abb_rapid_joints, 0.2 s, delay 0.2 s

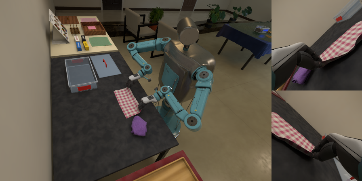R joints 78 37 -105 135 -1 -97 102, 460 -111 46, 38 0 -92, 92 0 38, 0, tips 16 38 125, 22 49 125, 5 47 125. L joints 60 44 -86 137 -7 -92 87, 459 134 47, 39 0 -92, -92 0 -39, 0, tips 16 -39 125, 23 -52 126, 6 -48 126. Torso joints 240. Base. Camera 837 677 850, -36 -62 -69, -91 39 12
T_ROB_R: MoveAbsJ [78.5,37.0,-104.7,134.6,-0.7,-96.9,101.6], vmax, fine, tool0;
T_ROB_R: g_MoveTo 0.0;
T_ROB_R: Set_thumb [15.6,38.0,124.8];
T_ROB_R: Set_index [21.6,49.3,125.3];
T_ROB_R: Set_middle [5.4,47.3,125.3];
T_ROB_L: MoveAbsJ [60.4,43.8,-86.4,136.8,-7.5,-92.4,87.0], vmax, fine, tool0;
T_ROB_L: g_MoveTo 0.0;
T_ROB_L: Set_thumb [16.2,-39.3,125.3];
T_ROB_L: Set_index [23.2,-51.7,125.8];
T_ROB_L: Set_middle [6.0,-47.5,125.6];
Set_torso [239.8];
Set_base [0.0,0.0,0.0];

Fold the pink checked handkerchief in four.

T_ROB_R: MoveAbsJ [75.5,36.6,-106.9,134.6,-4.9,-98.0,102.8], vmax, fine, tool0;
T_ROB_R: Set_thumb [18.1,65.8,112.9];
T_ROB_R: Set_index [18.6,30.2,116.3];
T_ROB_R: Set_middle [5.0,38.0,120.1];
T_ROB_L: MoveAbsJ [57.3,43.9,-88.4,136.7,-12.0,-92.3,88.3], vmax, fine, tool0;
T_ROB_L: Set_thumb [18.1,-69.0,111.6];
T_ROB_L: Set_index [18.9,-33.2,116.8];
T_ROB_L: Set_middle [4.9,-37.4,119.9];
Set_base [0.0,0.2,0.0];
